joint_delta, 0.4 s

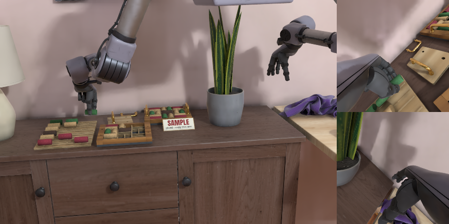R joints -37 28 137 9 -61 23, 301 -328 185, 0 1 -100, 100 0 0, 96, tips 15 -12 123, 26 105 124, 5 106 125, -16 106 122, -40 102 103. L joints 7 24 81 38 -54 -29, 506 410 66, 2 4 -100, -94 34 0, 17, tips 15 -31 124, 22 -64 125, 5 -62 125, -12 -41 58, -27 -39 54. Torso joints 599. Base. Camera -1003 505 499, 92 -26 -29, -28 -96 -3

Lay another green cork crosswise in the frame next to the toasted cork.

R501498500499499498500 L461518575574441342485t500490497i500504499m500506498r500499498l500499498 B500500500
